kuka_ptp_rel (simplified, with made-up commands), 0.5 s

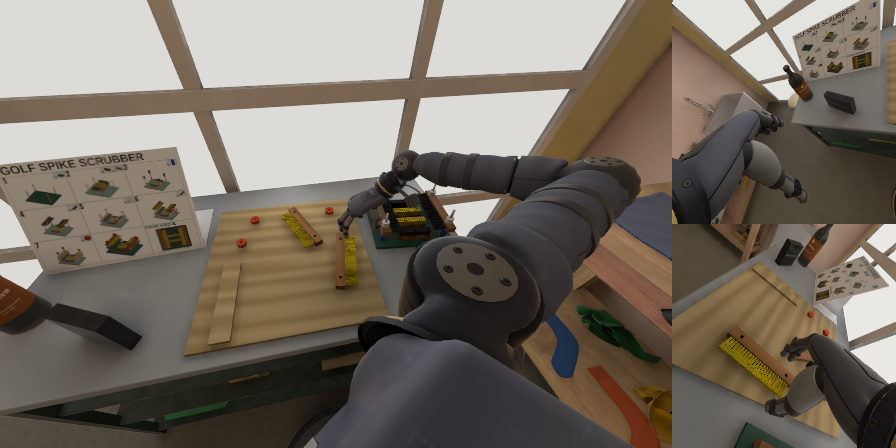R joints 85 112 -100 111 119 -53 -60, 327 -476 122, -1 -1 -100, 70 71 -1, 72, tips 15 3 125, 24 90 126, 6 90 126, -10 41 65, -22 40 58. L joints 4 118 36 118 111 -79 43, 400 304 462, 0 0 -100, -100 0 0, 96, tips 15 12 123, 21 -106 124, 4 -106 125, -13 -107 122, -28 -104 102. Torso joints 776. Base. Head -52 44. Camera 100 -65 603, 44 -57 -70, -79 -61 0

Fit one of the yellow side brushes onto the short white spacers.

R: PTP_REL {A1 -6.63, A2 -5.35, A3 -6.29, A4 5.40, A5 -11.17, A6 19.20, A7 15.60}
R: GRIP(71.8)
R: SET_ring({ring_x 0.0, ring_y -1.0, ring_z 0.8})
R: SET_little({little_x 0.8, little_y -0.2, little_z 1.1})
L: PTP_REL {A1 0.09, A2 -0.03, A3 0.01, A4 0.07, A5 0.02, A6 -0.05, A7 0.05}
